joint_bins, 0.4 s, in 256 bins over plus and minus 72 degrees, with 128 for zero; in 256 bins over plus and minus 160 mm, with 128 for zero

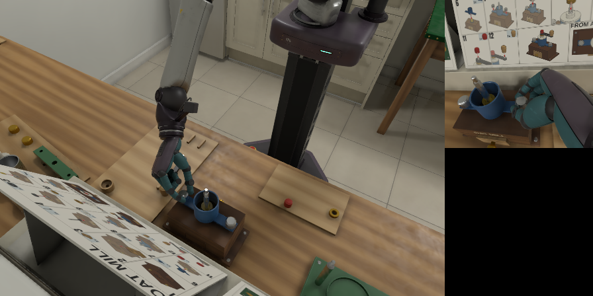R joints 35 72 23 79 -98 -28 98, 685 -35 109, 12 70 -70, 99 -16 0, 1, tips 16 39 122, 16 67 126, 6 44 68, -10 41 60, -22 41 54. Torso joints 797. Base. Camera 1005 239 730, -58 -33 -74, -52 85 3

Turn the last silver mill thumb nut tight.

123 131 126 119 123 127 138 0 128 132 127 128 125 127 128 128 126 127 129 127 128 129 126 128 127 127 128
